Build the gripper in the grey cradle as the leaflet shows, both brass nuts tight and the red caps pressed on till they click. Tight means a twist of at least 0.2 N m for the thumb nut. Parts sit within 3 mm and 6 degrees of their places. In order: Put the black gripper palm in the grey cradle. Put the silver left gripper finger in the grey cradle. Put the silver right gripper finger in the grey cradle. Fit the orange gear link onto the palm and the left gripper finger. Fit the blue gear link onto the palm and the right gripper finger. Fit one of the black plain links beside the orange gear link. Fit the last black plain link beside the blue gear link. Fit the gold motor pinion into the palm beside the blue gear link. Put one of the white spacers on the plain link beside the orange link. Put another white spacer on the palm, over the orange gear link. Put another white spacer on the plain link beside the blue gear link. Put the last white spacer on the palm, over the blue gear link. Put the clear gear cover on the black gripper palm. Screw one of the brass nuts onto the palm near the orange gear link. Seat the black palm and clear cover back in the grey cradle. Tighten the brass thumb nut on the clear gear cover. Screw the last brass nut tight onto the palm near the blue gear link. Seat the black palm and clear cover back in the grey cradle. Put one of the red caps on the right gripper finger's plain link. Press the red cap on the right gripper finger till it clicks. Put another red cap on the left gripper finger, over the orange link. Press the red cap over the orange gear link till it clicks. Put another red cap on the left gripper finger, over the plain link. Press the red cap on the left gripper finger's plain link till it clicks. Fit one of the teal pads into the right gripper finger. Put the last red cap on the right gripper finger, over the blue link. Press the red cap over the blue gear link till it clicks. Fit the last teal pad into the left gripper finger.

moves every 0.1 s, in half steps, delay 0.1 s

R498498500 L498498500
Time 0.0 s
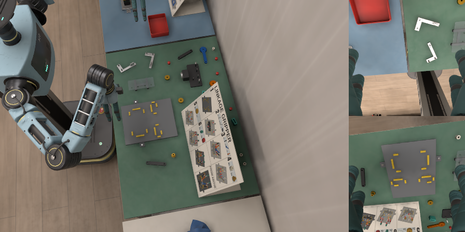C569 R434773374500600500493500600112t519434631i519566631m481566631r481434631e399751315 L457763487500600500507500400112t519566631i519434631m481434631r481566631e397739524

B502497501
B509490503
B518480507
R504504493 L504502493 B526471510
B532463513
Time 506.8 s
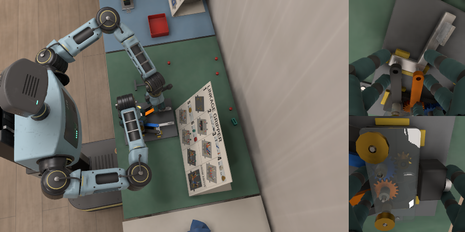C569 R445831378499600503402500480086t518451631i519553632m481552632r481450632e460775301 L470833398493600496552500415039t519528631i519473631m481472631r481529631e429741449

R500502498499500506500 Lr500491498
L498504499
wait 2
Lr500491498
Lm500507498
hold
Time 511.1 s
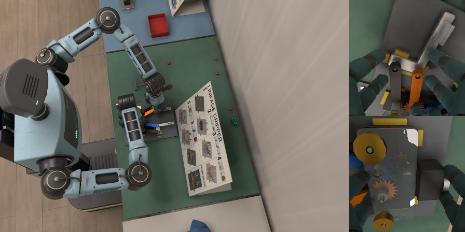C569 R445831378497600502402498481081t518453631i519551632m481550632r481453632e460775301 L470833398493600496552500415050t519533631i519467631m481467631r481532631e429741449

R500500498t501519500i500463497m500464497r500534496
R501500498t500507502i500481501m500482501r500517501
Rt500494501i500502500m500502500r500495500
Rt500488500i500509499m500509499r500488499
R502502500t501487499i500510499m500511499
Rt501490498i500510498m500511498
Rt500495499m500505499
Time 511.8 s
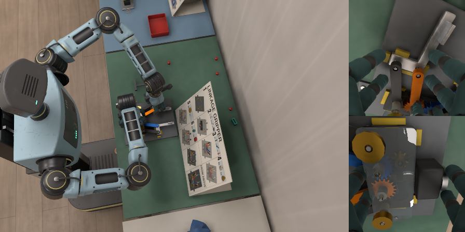C569 R445831378497600502402497481090t518448632i519554632m481554632r481447633e460775301 L470833398493600496552500415050t519533631i519467631m481467631r481532631e429741449

Ri500501500m500500499
Ri500499500
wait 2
Ri500499500
R500498498 L498496499t500494500i500506500m500506500r500494500
R500490498 L498484499t500488500i500512500m500512500r500488500
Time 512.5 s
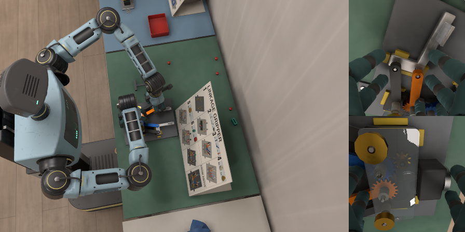C569 R445831378496600503402497481104t519440631i519560631m481560631r481441631e460775301 L470833398493600496552500415050t519533631i519467631m481467631r481532631e429741449

R500482498 L500468498t500488500i500512500m500512500
R498472499 L501460496t500488500i500512500m500501500r500501500
R496468499 L504460491502500500500t500498499i500504499m500504499r500497499
R493470498 L509466485501500498500t500492498i500514496m500515496r500485496
R493476498 L511474479t500496500i500505500m500510500r500489500
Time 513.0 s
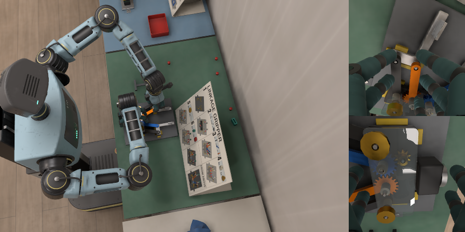C569 R445828378496600503402497481103t519440631i519559631m481560631r481441631e460774301 L471828398493600496552500415021t519518631i519481631m481476631r481525631e428738450

R491482496500500498500 L517484469503502495500t500494499i500509497m500508498r500493498
R489488497 L521492460503504495500t500499501i500499502m500500502r500500502
R483494496497502497500 L524498455503506495500t500497499i500505499m500505499r500494499
R478496495497502495500 L524502453503506495500t500490496i500515494m500516494r500484494
R476498494497502495500 L521506460502506493500t500499500i500501500m500502500r500499500
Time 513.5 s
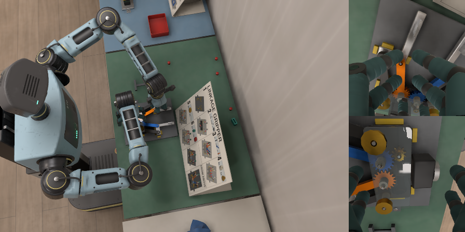C569 R444824377497600502402498481103t519440631i519559631m481560631r481441631e461773301 L474825392495600498551500414009t519513630i519488630m481487630r481514630e431737445

R476498494497502495500 L517510467502504493500t500504502i500494502m500495502r500505502
R474500494 L512514474502504493500
R474502494 L512518481i500494502r500504502
R474504494 L509522485503502495500
R474506494 L505524488
